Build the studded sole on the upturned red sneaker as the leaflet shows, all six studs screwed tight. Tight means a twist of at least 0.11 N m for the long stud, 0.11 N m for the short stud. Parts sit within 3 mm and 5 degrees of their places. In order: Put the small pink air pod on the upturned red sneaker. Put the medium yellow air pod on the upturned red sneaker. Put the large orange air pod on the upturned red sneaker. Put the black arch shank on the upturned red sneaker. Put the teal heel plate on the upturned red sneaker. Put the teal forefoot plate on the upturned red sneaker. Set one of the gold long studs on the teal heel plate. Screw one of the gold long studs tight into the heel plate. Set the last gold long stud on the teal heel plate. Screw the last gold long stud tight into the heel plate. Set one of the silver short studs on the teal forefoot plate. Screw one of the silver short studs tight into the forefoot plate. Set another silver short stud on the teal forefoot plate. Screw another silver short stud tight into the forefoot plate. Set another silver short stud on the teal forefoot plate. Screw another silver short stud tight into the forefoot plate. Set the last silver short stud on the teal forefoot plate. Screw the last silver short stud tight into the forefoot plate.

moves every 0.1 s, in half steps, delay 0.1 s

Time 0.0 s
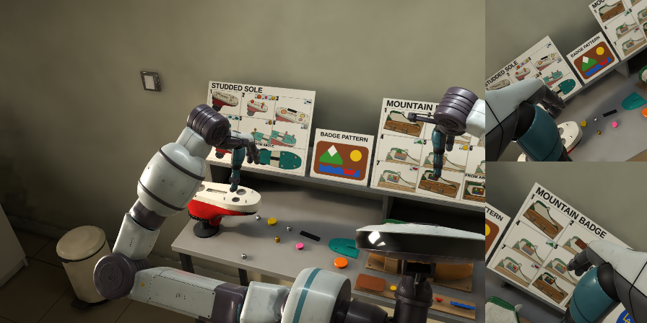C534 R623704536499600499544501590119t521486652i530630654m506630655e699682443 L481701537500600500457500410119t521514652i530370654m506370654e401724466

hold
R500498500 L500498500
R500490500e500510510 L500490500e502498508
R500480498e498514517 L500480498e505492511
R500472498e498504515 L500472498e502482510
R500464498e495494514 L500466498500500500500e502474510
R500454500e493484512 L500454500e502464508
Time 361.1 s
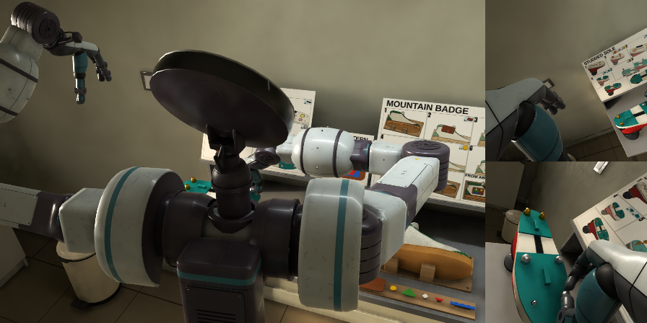C534 R484752579500600499452501588003t524541633i527573635m509555585e600686504 L381633561500600500476500403119t521514652i530370654m506370654e315651471

Rt490502500i509498500m500500503
Rt489505500i510495500
Rt492506500i506494500m500500502
Rt498506500i501494500
Rt504507499i497493498m500501502
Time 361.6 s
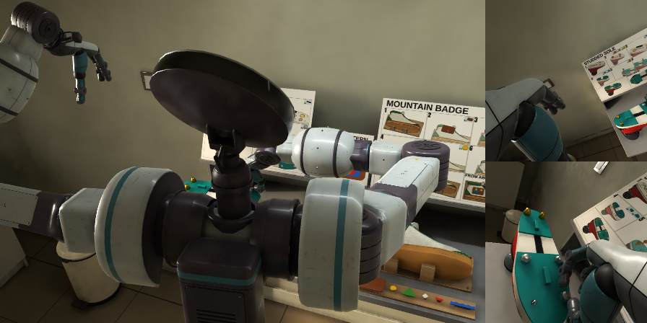C534 R484752579500600499452501588000t511544633i539570635m509555589e600686504 L381633561500600500476500403119t521514652i530370654m506370654e315651471

Rt506507499i495493498
Rt507505499
hold
Rt508504498i496495497m500500501
Rt508504497i495496496
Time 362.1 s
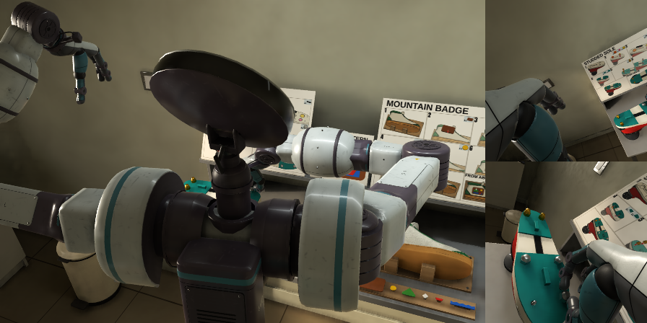C534 R484751579500600499452501588000t513546634i536568637m509556591e600686504 L381633561500600500476500403119t521514652i530370654m506370654e315651471

Rt509504497i494496496
Rt509505496
Rt509506496i496495496
Ri497494496
Rt507507497
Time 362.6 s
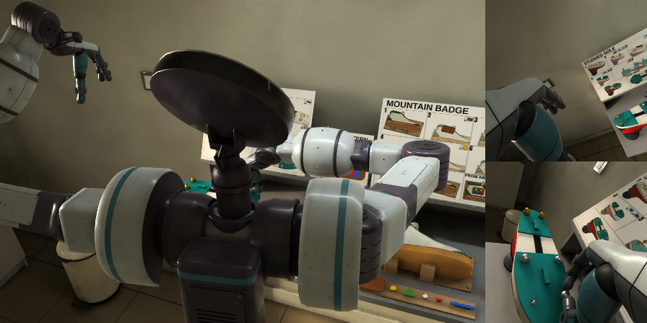C534 R484752579500600499452501588002t521542634i529572637m509556592e600686504 L381633561500600500476500403119t521514652i530370654m506370654e315651471

Rt504500499i499500499
Rt503497499i500503499
Rt502496499i500504499
Rt497497500i503503500
Rt491501500i508499500
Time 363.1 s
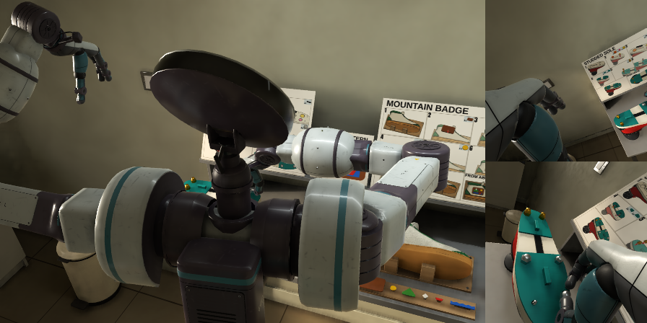C534 R484752579500600499452501588007t525539633i527576635m509556592e600686504 L381633561500600500476500403119t521514652i530370654m506370654e315651471

Rt487505500i511495500
Rt489507500i509494500
Rt495507499i504494499
Rt502507499i499493499
Rt506507499i495492498
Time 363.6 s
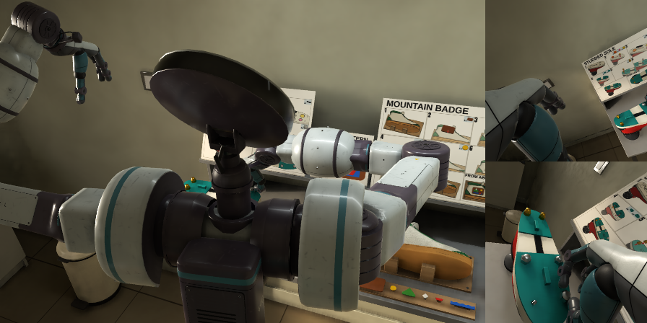C534 R484752579500600499452501588000t511546633i539569635m509556592e600686504 L381633561500600500476500403119t521514652i530370654m506370654e315651471

Rt507505499
R500502500
Rt507504498i496496497
Rt508504497i495496496
Rt509504497i495496496
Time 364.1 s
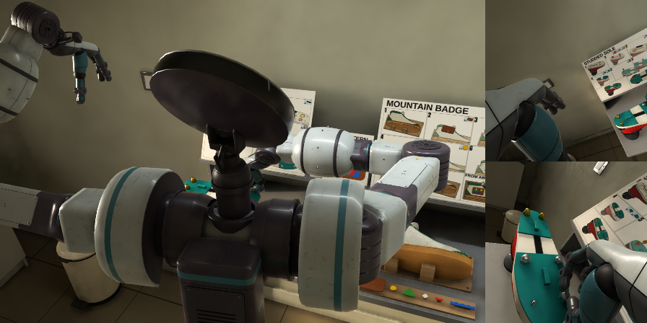C534 R484751579500600499452501588000t514545634i536569637m509556592e600686504 L381633561500600500476500403119t521514652i530370654m506370654e315651471

Rt509505497i494496496
Rt509505497i495495496
Ri496495497
Rt507506497
Rt504500499i499499499
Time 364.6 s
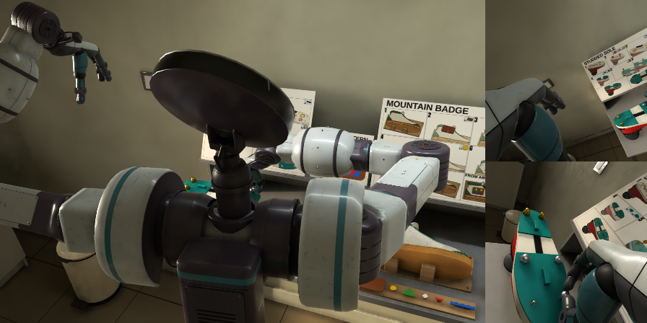C534 R484752579500600499452501588001t522543634i528572637m509556592e600686504 L381633561500600500476500403119t521514652i530370654m506370654e315651471

Rt503497499i499502499
Rt502495500i499504499
Rt498496500i501503499
Rt493498500i506501500
Rt488503500i510497500
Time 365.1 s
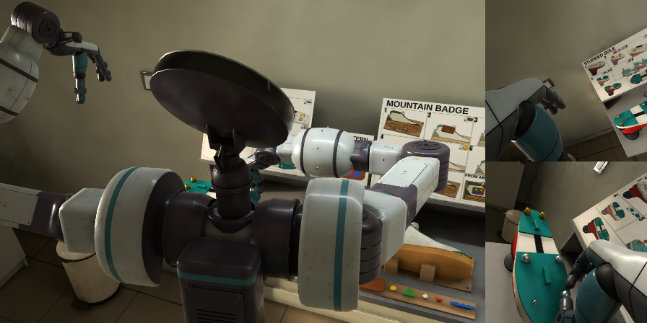C534 R484752579500600499452501588007t524539633i527576635m509556592e600686504 L381633561500600500476500403119t521514652i530370654m506370654e315651471

Rt488506500i511494500
Rt492507500i506494500
Rt499507499i500493499
Rt505507499i496493498
Rt506507499i495493498
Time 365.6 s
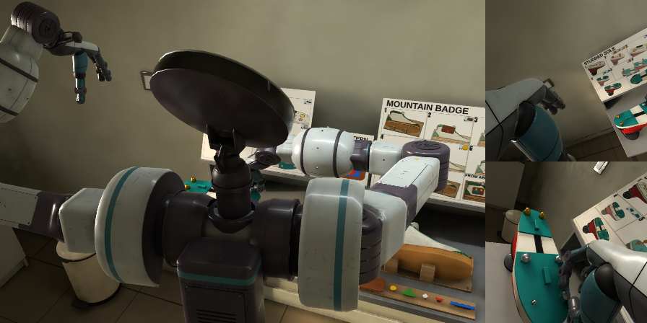C534 R484752579500600499452501588000t512547633i538568635m509556592e600686504 L381633561500600500476500403119t521514652i530370654m506370654e315651471

Rt507505499i496495498
Rt507504498i496495497
Rt508504498i496495497
Rt508504497i495496496
Rt509505497i495496496
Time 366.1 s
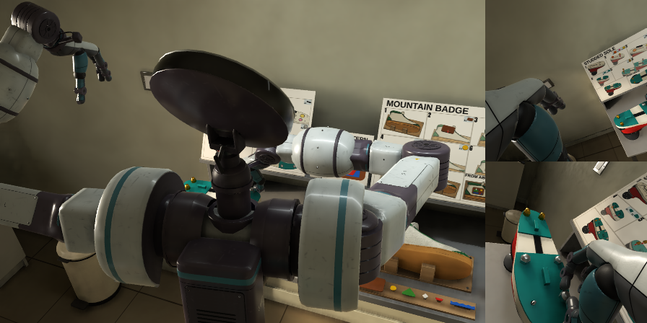C534 R484751579500600499452501588000t515544634i535570637m509556592e600686504 L381633561500600500476500403119t521514652i530370654m506370654e315651471

Rt509505497i495495496
Rt509505496i496494496
Rt508506496
Rt507507497i499494497
Rt504500499i499501499
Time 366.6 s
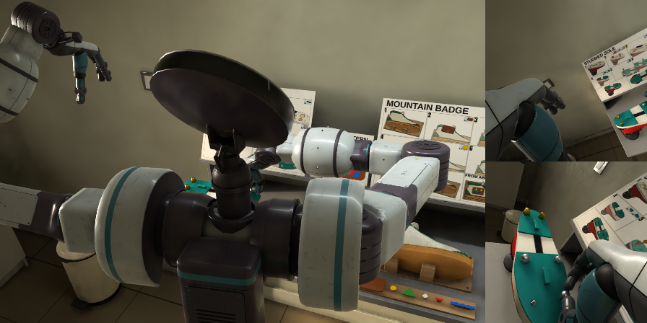C534 R484752579500600499452501588003t522541634i527572636m509556592e600686504 L381633561500600500476500403119t521514652i530370654m506370654e315651471

Rt503497499i499504499
Rt501497499i500504499
Rt495498500i504502500
Rt490501500i509498500
Rt487505500i511494500
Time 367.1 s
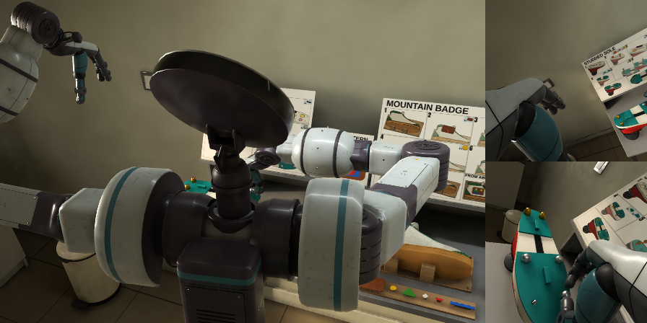C534 R484752579500600499452501588007t522539633i529576636m509556592e600686504 L381633561500600500476500403119t521514652i530370654m506370654e315651471

Rt491507500i508494500
Rt497507499i503494499
Rt503507499i498493498
Rt506507499i495492498
Rt507505499i496495498
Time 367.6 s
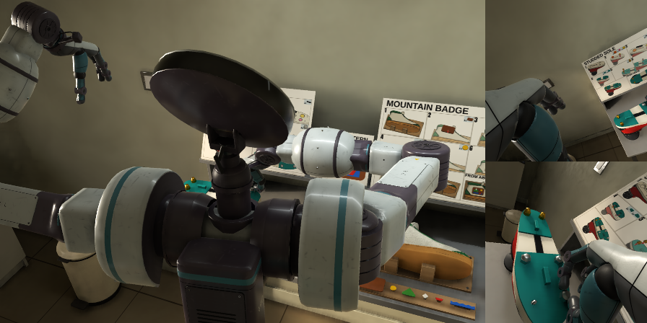C534 R484752579500600499452501588000t512547633i538567635m509556592e600686504 L381633561500600500476500403119t521514652i530370654m506370654e315651471

hold
Rt507504498i496496497
Rt508504498i495496497
Rt509504497i495496496
Rt509505497i495495496
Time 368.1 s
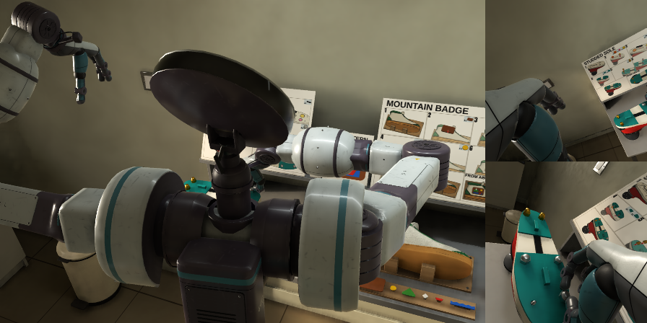C534 R484751579500600499452501588000t516544635i534570637m509556592e600686504 L381633561500600500476500403119t521514652i530370654m506370654e315651471

Rt509505496i495495496
Rt509506497
Ri498494497
Rt503499500i498500499
Rt502496500i499502499
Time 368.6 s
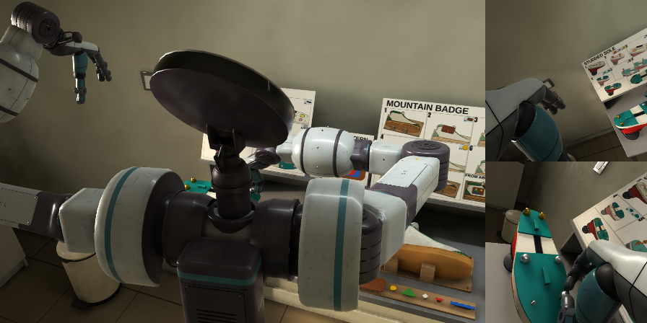C534 R484752579500600499452501588001t524543634i527573637m509556592e600686504 L381633561500600500476500403119t521514652i530370654m506370654e315651471

Rt501495500i499504499
Rt497496499i502503499
Rt492499500i507500500
Rt488504500i511496500
Rt488507500i510494500
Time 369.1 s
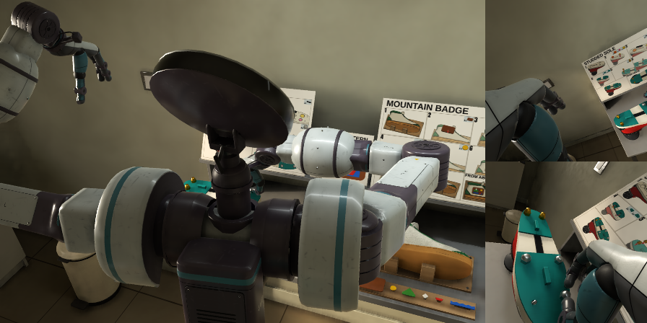C534 R484752579500600499452501588007t520539633i531576636m509556592e600686504 L381633561500600500476500403119t521514652i530370654m506370654e315651471

Rt494507500i505494500
Rt501507499i500493499
Rt506507499i496492498
Rt506507498i495493497
Rt506505499i495495498
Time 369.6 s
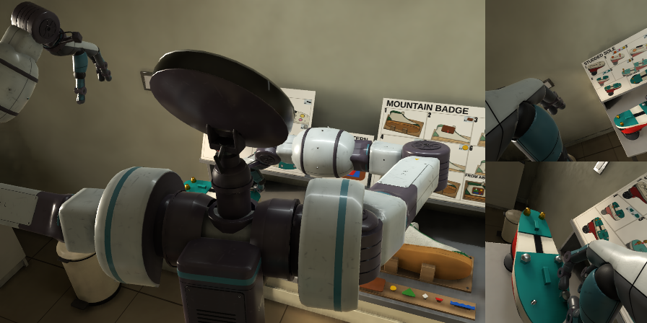C534 R484752579500600499452501588000t512547634i538567636m509556592e600686504 L381633561500600500476500403119t521514652i530370654m506370654e315651471

Rt507504498i495496497
Rt508504498
Rt509504497i496496496
Rt509505497i495495496
Rt509505496i495495496
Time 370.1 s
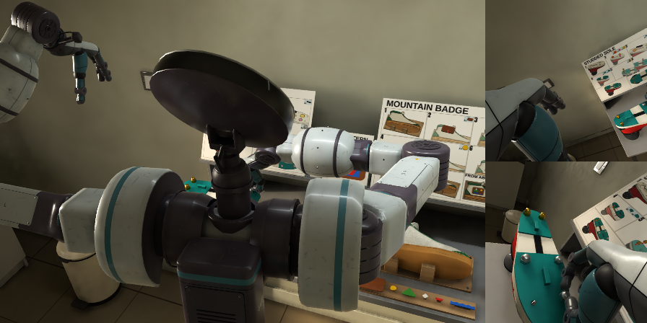C534 R484752579500600499452501588000t517544635i534571637m509556592e600686504 L381633561500600500476500403119t521514652i530370654m506370654e315651471

Rt508506496i495495496
Rt508506496
hold
Rt503499499i500501499
Rt502496499i500504499
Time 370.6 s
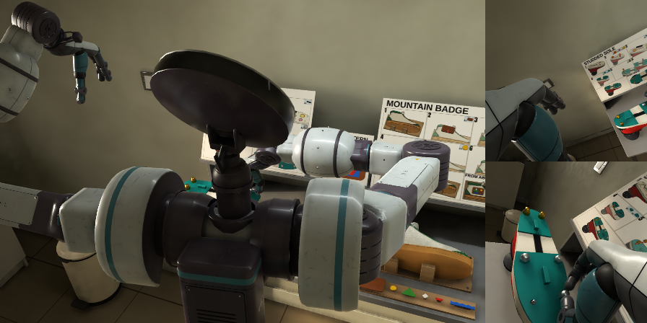C534 R485752579500600499452501588003t524541634i527573636m509556592e600686504 L381633561500600500476500403119t521514652i530370654m506370654e315651471

Rt500497499
Rt494498500i505502500
Rt489503500i510497500
Rt487506500i511494500
Rt492507500i507494500
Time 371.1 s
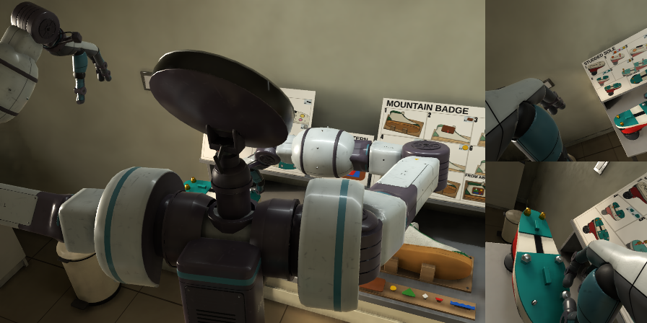C534 R484752579500600499452501588005t517540633i534574635m509556592e600686504 L381633561500600500476500403119t521514652i530370654m506370654e315651471

R500502500t498507499i501494499
Rt504507499i497493498
Rt506507499i495492498
Rt507505499i496495498
Rt507504498
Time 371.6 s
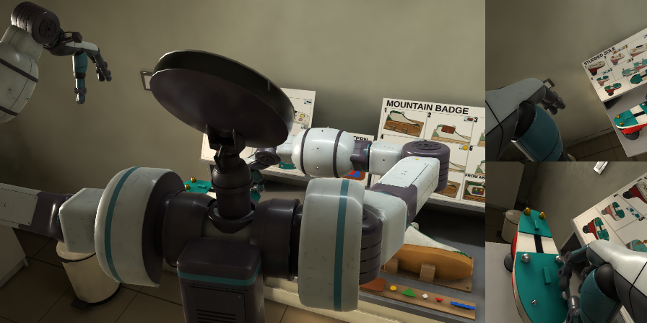C534 R484752579500600499452501588000t512547634i537567636m509556592e600686504 L381633561500600500476500403119t521514652i530370654m506370654e315651471

Rt508504498i496496497
Rt508504497i495496496
Rt509504497i494496496
Rt509505496i495495496
Rt509505497i496494497
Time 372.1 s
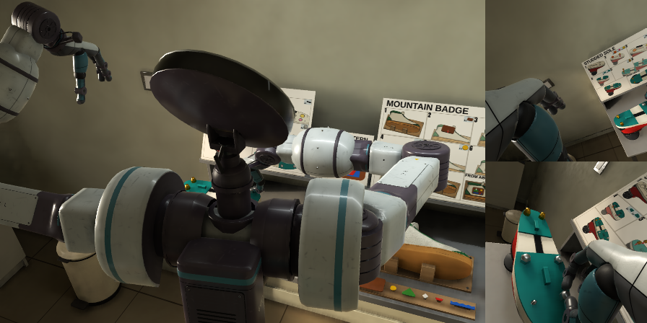C534 R484752579500600499452501588000t518543634i531572636m509556592e600686504 L381633561500600500476500403119t521514652i530370654m506370654e315651471

Rt508506497i497494497
Rt507507497
Rt504500499i499500499
Rt503497499i500503499
Rt502496499i500504499
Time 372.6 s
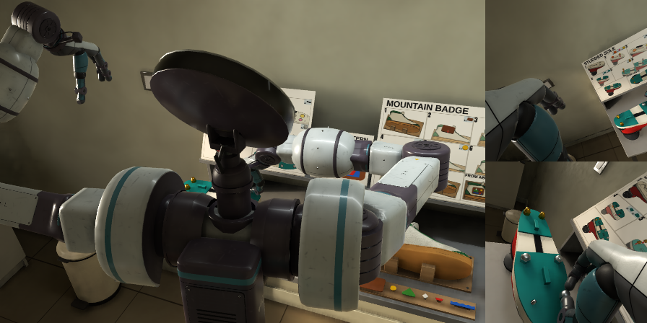C534 R484752579500600499452501588003t524541634i527573636m509556592e600686504 L381633561500600500476500403119t521514652i530370654m506370654e315651471

Rt497497499i503503499
Rt491501500i508499500
Rt487505500i511495500
Rt489507500i509494500
Rt495507500i504494500
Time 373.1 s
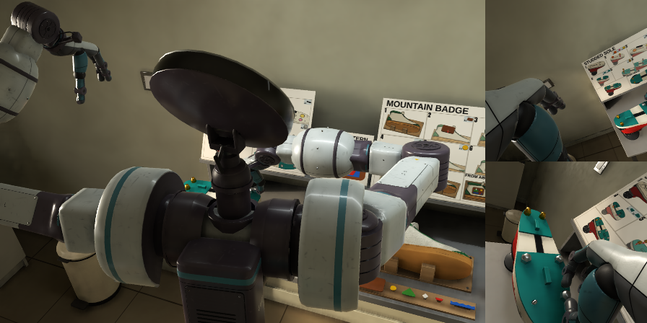C534 R484752579500600499452501588003t514541633i537573636m509556592e600686504 L381633561500600500476500403119t521514652i530370654m506370654e315651471

Rt502507499i499494499
Rt506507499i495493498
Rt506505499i495494498
Rt507504499
Rt507504498i496495497
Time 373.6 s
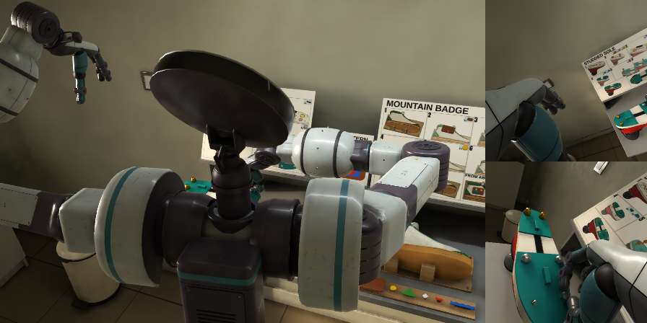C534 R484752579500600499452501588000t513546634i536568637m509556592e600686504 L381633561500600500476500403119t521514652i530370654m506370654e315651471

Rt508504497i496496496
Rt508504497i495496496
Rt509505496i495496496
Rt508505496i495495496
Rt508506496
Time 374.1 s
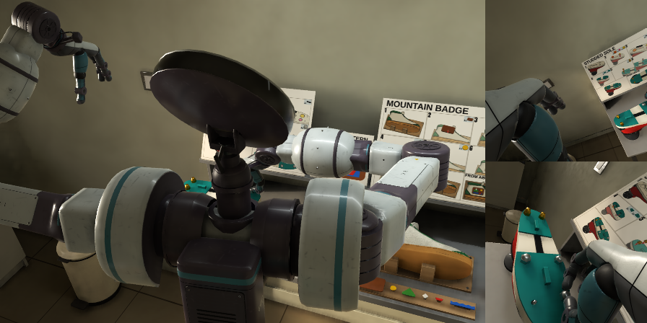C534 R484752579500600499452501588001t519543634i531572637m509556592e600686504 L381633561500600500476500403119t521514652i530370654m506370654e315651471

Rt507507497i498494497
Rt505501499i499499499
Rt504498499i499502499
Rt502496499i499504499
Rt498497499i501503499
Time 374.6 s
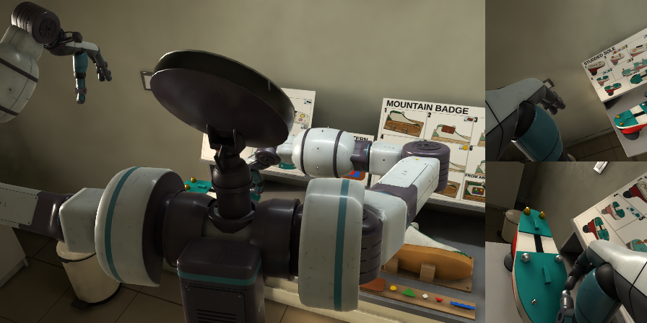C534 R484752579500600499452501588004t525541633i527574636m509556592e600686504 L381633561500600500476500403119t521514652i530370654m506370654e315651471

Rt493499500i506501500
Rt489503500i511497500
Rt488506500i511494500
Rt493507500i506494500
Rt499507499i500493499
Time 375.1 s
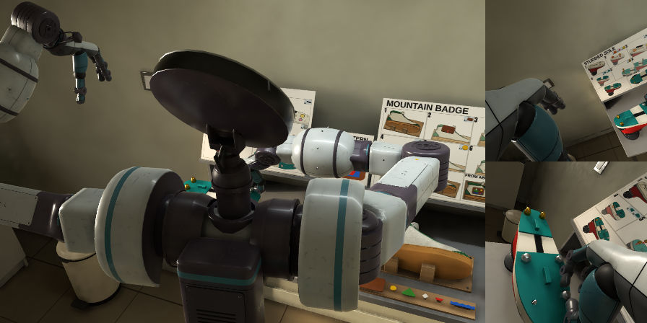C534 R484752579500600499452501588001t512542633i539572636m509556592e600686504 L381633561500600500476500403119t521514652i530370654m506370654e315651471

Rt505508499i496493498
Rt506507499i495493498
Rt506505499i496495498
Rt507504498i496495497
Rt508504498i496496497
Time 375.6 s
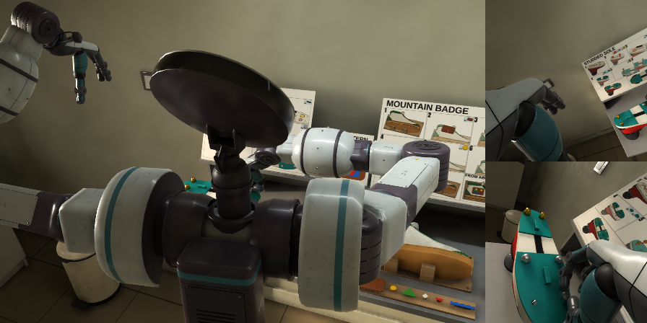C534 R484752579500600499452501588000t513546634i537568636m509556592e600686504 L381633561500600500476500403119t521514652i530370654m506370654e315651471

Rt509504497i495496496
Rt509504497i495496496
Rt509505496i495495496
Rt508506496i495494496
Rt508506497i497494497
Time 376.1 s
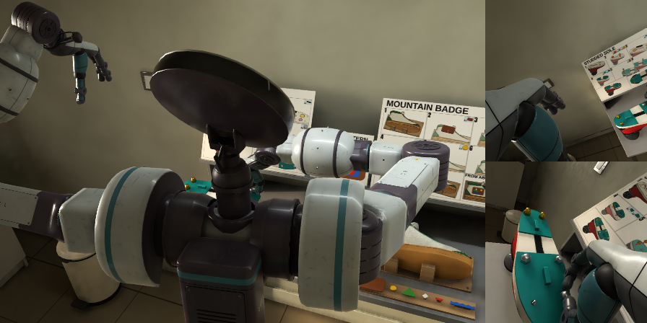C534 R484752579500600499452501588002t520542634i530572636m509556592e600686504 L381633561500600500476500403119t521514652i530370654m506370654e315651471

hold
Rt504500499i500501499
Rt502497499i499504499
Ri500504499
Rt495497500i504502500
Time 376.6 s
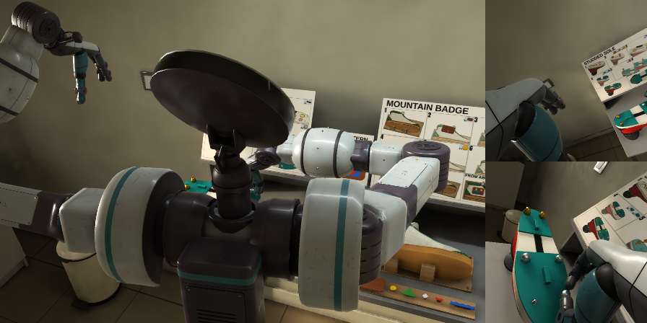C534 R484752579500600499452501588005t525540633i527575636m509556592e600686504 L381633561500600500476500403119t521514652i530370654m506370654e315651471

Rt490501500i509498500
Rt487505500i511494500
Rt490507500i508494500
Rt496507499i502494499
Rt503507499i498493498
